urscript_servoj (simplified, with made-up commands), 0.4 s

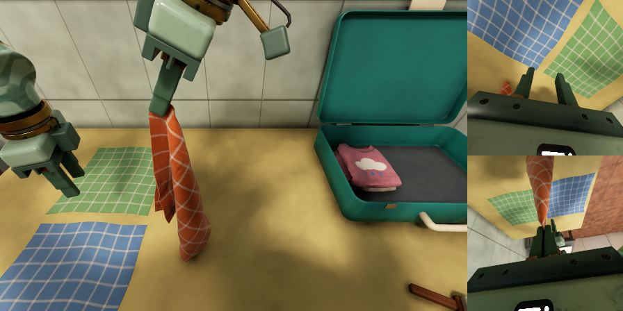R joints 143 13 -99 91 -65 72 144, 445 95 1135, 3 49 -87, -100 1 -3, 2. L joints 143 60 -125 116 -104 100 -52, 460 303 965, 1 0 -100, 94 33 1, 40. Torso joints 223. Base. Head 0 42. Camera 202 0 1263, 74 0 -67, 0 -100 0
right: servoj([2.4996, 0.2185, -1.7270, 1.5895, -1.1352, 1.2609, 2.5128])
right: rq_move(251)
left: servoj([2.4979, 1.0535, -2.1732, 2.0259, -1.8101, 1.7392, -0.9161])
left: rq_move(163)
set_torso([0.223])
set_base([0.000, 0.000, 0.0000])
set_head([0.0017, 0.7326])

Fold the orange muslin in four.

right: servoj([2.4783, 0.3087, -1.7572, 1.7134, -1.1608, 1.2092, 2.5366])
right: rq_move(250)
set_head([0.0017, 0.7340])
